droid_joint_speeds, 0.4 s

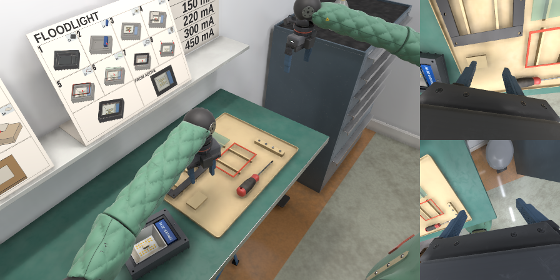R joints 106 59 -85 98 -79 107 -140, 759 -411 234, 0 0 -100, 0 -100 0, 110. L joints 94 44 -83 115 96 -97 59, 682 132 87, 0 0 -100, -23 -97 0, 58. Torso joints 455. Camera 150 557 863, 56 -48 -68, -67 -75 -2

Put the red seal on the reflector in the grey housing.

[0.01, 0.00, 0.00, 0.00, 0.00, 0.01, 0.00, 0.00, -0.02, -0.49, 0.00, -0.27, -0.05, 0.00, -1.48, 0.47, -0.006]
